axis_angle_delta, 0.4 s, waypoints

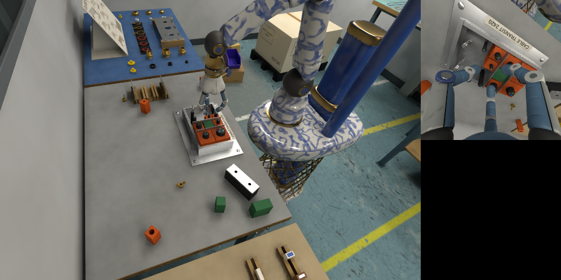R 399 -44 121, 2 1 -100, 1 100 1, 44, tips 0 -30 147, 26 15 147, -26 15 146. Base. Camera 653 561 705, -26 -59 -77, -94 33 7

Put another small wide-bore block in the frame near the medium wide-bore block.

position: -3.4 -14.2 0.0; rotation: -0.69 0.38 0.61 0.8; gripper: 5.2; thumb: 0.0 -0.4 0.0; index: 0.2 0.1 0.0; middle: -0.3 0.2 0.0
base: 0.0 0.0 0.0
